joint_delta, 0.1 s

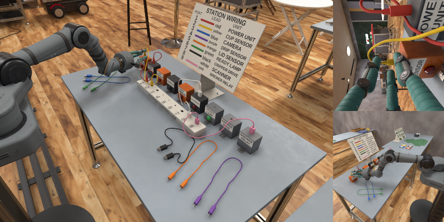R joints -59 37 77 79 161 69 29, 799 395 103, 92 37 -13, 16 -66 -74, 29. Torso joints 754. Base. Camera 178 -742 694, 45 64 -62, 82 -57 0

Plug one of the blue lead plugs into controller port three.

R462550446600467557485500
